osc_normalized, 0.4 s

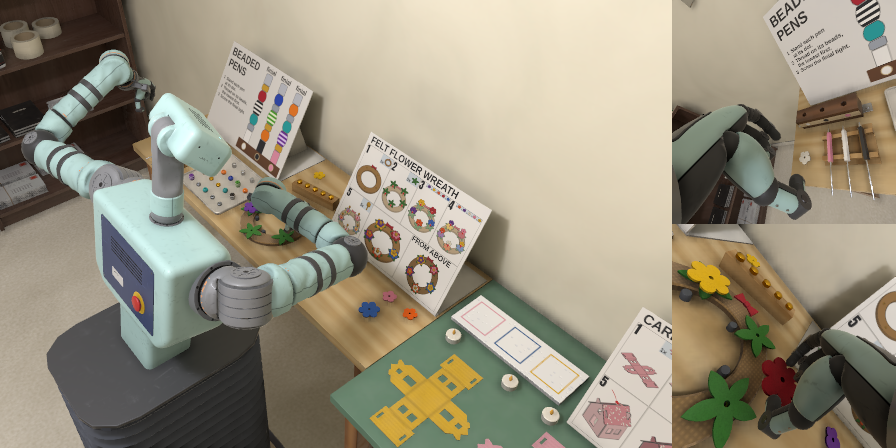R 475 106 47, 3 0 -100, 100 7 3, 25, tips 13 13 90, 13 65 92, 5 37 59. L 342 650 225, 0 0 -100, -80 -60 0, 31, tips 13 -10 91, 13 -69 92, 5 -36 63. Base. Camera -312 -992 1253, 48 57 -66, 77 -64 0

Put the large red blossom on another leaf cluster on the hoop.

[0.250, 0.254, -0.003, -0.007, 0.003, -0.141, 0.41, 0.000, 0.000, 0.000, 0.000, 0.000, 0.000, 0.000, 0.000, 0.000, 0.000, 0.000, 0.000, 0.000, 0.000, 0.000, 0.24, 0.000, 0.000, 0.000, 0.000, 0.000, 0.000, 0.000, 0.000, 0.000, 0.000, 0.000, 0.000]
